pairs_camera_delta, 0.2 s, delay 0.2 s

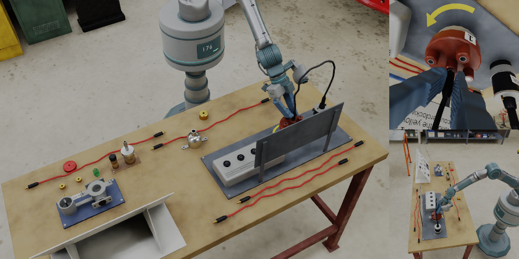R 384 -63 1507, 43 83 35, 72 -56 42, 12. Base. Camera 1212, -6 -68 -73

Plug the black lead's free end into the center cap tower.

position x=+2 y=+14 z=+15 rotation rx=+0.1 ry=+0.0 rz=+0.0 grip=-12
